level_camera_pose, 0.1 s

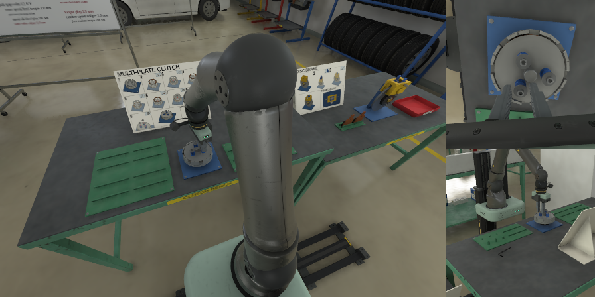R -87 534 479, 0 100 0, -49 0 87, 27. Base. Camera 626, 0 75 66, 100 0 0
R478634370500600500451500587027 B500500500

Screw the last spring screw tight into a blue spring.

R478634370500600500417500555027
